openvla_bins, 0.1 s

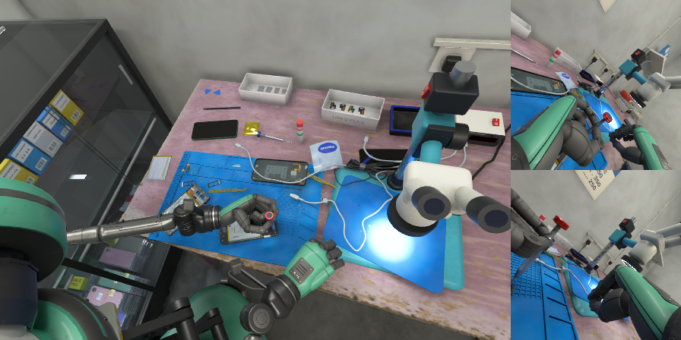R 158 183 624, 61 6 79, 46 -84 -29, 0, tips 13 40 123, 21 48 125, 4 50 125, -12 51 122, -28 53 109. L 49 127 640, 84 46 -29, -54 75 -37, 0, tips 19 -38 105, 20 -54 107, 7 -45 63, -10 -43 56, -22 -41 51. Camera 694, -15 -52 -84

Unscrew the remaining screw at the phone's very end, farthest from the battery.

128 128 128 128 128 128 1 128 128 128 128 128 128 128 128 128 128 128 128 128 128 128 128 128 129 126 122 118 0 128 128 128 128 128 128 128 128 128 128 128 128 128 128 128
